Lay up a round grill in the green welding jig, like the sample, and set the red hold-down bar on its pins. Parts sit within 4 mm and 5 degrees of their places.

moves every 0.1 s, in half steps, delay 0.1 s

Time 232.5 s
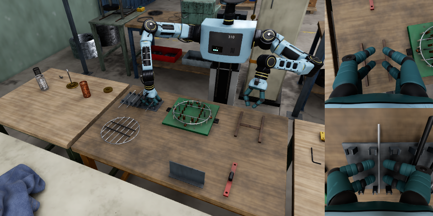C537 R471717539500600500409500541013t519485609i519515609m481515609r481485609e474614599 L604675476470585457418500557015t519515631i519485631m481485631r481515631e691649521

hold
hold
Rt500504501i500496501m500496501r500504501
Rt500504501i500496501m500496501r500504501
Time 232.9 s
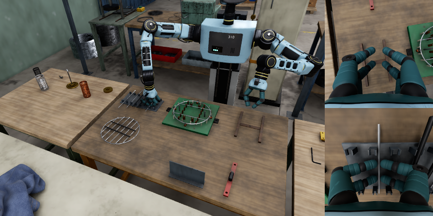C537 R471717539500600500409500541004t519490608i519510608m481511608r481490608e474614599 L604675476470585457418500557015t519515631i519485631m481485631r481515631e691649521

Rt500504501i500496501m500496501r500504501
Rt500503500i500496500m500495500r500504500
Rt500501499i500498499m500498499r500502499
Rt500502498i500497497m500497497r500503497
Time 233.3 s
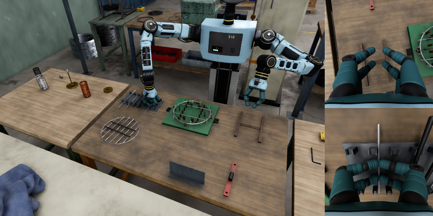C537 R471717539500600500409500541000t519494609i519506609m481506609r481494609e474614599 L604675476470585457418500557015t519515631i519485631m481485631r481515631e691649521

hold
Rt500501499i500498498m500498498r500502498
Ri500498499
R500496502
R500488502m500499499
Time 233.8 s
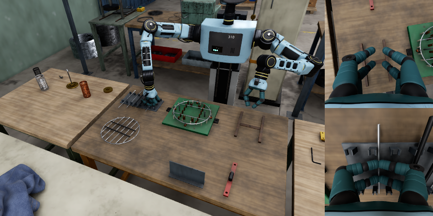C537 R471717539500600500409500541000t519495608i519506608m481506608r481494608e474614599 L604675476470585457418500557015t519515631i519485631m481485631r481515631e691649521

R502472502500502500500
R505454503
R509444504
R515440503
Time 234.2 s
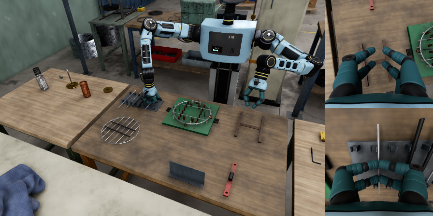C537 R471712539500600500409500542000t519495608i519506608m481506608r481495608e474612601 L604675476470585457418500557015t519515631i519485631m481485631r481515631e691649521

R517456502
R513482501
R507504503
Rr500501499
